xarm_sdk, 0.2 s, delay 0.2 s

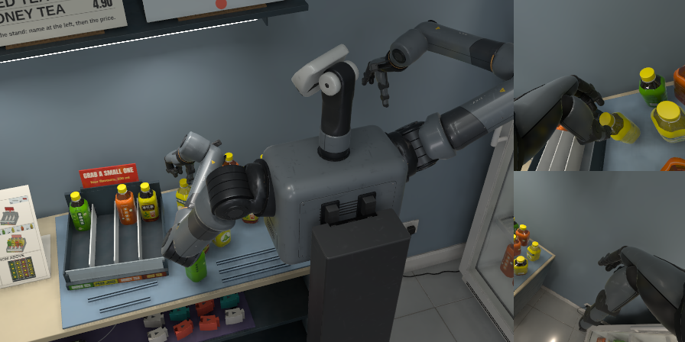R 441 -299 497, 0 0 -100, 100 -1 0, 96, tips 17 -13 122, 29 106 123, 6 107 125, -18 107 121. L 614 265 183, 1 1 -100, -90 -44 -1, 40, tips 17 -19 123, 26 -75 125, 6 -75 125, -13 -40 67. Camera -858 415 1476, 73 -20 -66, -28 -96 -3
right.set_servo_cartesian([440.5, -298.7, 496.9, 179.8, 0.1, 89.6])
right.set_gripper_position(850)
right.move_thumb(16.9, -12.7, 121.9)
right.move_index(29.1, 106.0, 123.5)
right.move_middle(5.6, 107.0, 124.6)
right.move_ring(-18.0, 106.8, 121.1)
left.set_servo_cartesian([614.5, 265.3, 182.8, -179.6, 0.2, -63.8])
left.set_gripper_position(354)
left.move_thumb(16.9, -18.7, 123.1)
left.move_index(26.1, -75.3, 124.6)
left.move_middle(5.6, -75.1, 124.6)
left.move_ring(-13.1, -40.2, 66.6)

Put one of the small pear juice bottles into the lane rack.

right.set_servo_cartesian([440.6, -298.8, 496.9, 179.8, 0.1, 89.6])
right.move_thumb(16.8, -12.7, 121.9)
left.set_servo_cartesian([614.2, 266.1, 158.6, -180.1, 0.2, -63.7])
left.set_gripper_position(56)
left.move_thumb(16.9, -29.3, 124.1)
left.move_index(24.9, -62.4, 124.6)
left.move_middle(5.6, -62.1, 124.6)
left.move_ring(-13.3, -40.4, 65.9)
